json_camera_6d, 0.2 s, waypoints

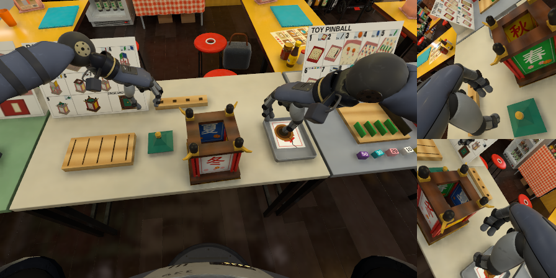R 176 -43 507, 0 56 83, -62 -65 44, 37, tips 15 21 124, 24 73 125, 6 73 126, -10 40 66, -21 39 59. L -192 -111 626, 0 56 83, -94 28 -19, 37, tips 15 -20 124, 24 -72 125, 7 -73 125, -10 -40 66, -21 -40 59. Base. Head 0 56. Camera 691, 0 -56 -83
{"right": {"position": [0.176, -0.043, 0.507], "rotation": [-0.785, 0.513, -0.347, -0.619, -0.651, 0.439], "gripper": 0.037, "thumb": [0.015, 0.021, 0.124], "index": [0.024, 0.073, 0.125], "middle": [0.006, 0.073, 0.126], "ring": [-0.010, 0.040, 0.066], "little": [-0.021, 0.039, 0.059]}, "left": {"position": [-0.192, -0.111, 0.626], "rotation": [0.341, 0.779, -0.526, -0.940, 0.284, -0.189], "gripper": 0.037, "thumb": [0.015, -0.020, 0.124], "index": [0.024, -0.072, 0.125], "middle": [0.007, -0.073, 0.125], "ring": [-0.010, -0.040, 0.066], "little": [-0.021, -0.040, 0.059]}, "base": [0.000, 0.000, 0.000], "head": [-0.002, 0.978]}

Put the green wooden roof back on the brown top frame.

{"right": {"position": [0.194, -0.048, 0.505], "rotation": [-0.685, 0.603, -0.408, -0.729, -0.567, 0.384], "gripper": 0.037, "thumb": [0.015, 0.021, 0.124], "index": [0.024, 0.073, 0.125], "middle": [0.006, 0.073, 0.126], "ring": [-0.010, 0.040, 0.066], "little": [-0.022, 0.039, 0.059]}, "left": {"position": [-0.193, -0.085, 0.668], "rotation": [0.336, 0.784, -0.523, -0.942, 0.280, -0.186], "gripper": 0.038, "thumb": [0.016, -0.020, 0.124], "index": [0.024, -0.072, 0.125], "middle": [0.007, -0.073, 0.125], "ring": [-0.010, -0.040, 0.065], "little": [-0.021, -0.040, 0.059]}, "base": [0.000, 0.000, 0.000], "head": [-0.002, 0.978]}
